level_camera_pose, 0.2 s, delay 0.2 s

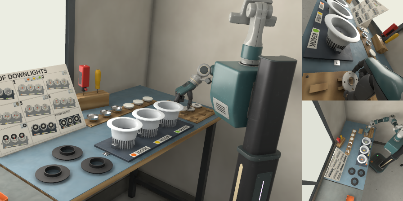R 220 625 1722, 1 100 0, -95 0 -31, 35, tips 15 12 124, 15 81 125, 7 44 65, -10 41 58, -22 41 53. Base. Camera 664, 3 33 94, 100 -9 0
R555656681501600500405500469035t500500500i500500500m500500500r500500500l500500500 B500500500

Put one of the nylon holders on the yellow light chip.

R550636673500600500405500469020t501508499i501492499m500501497r500500499l500500499
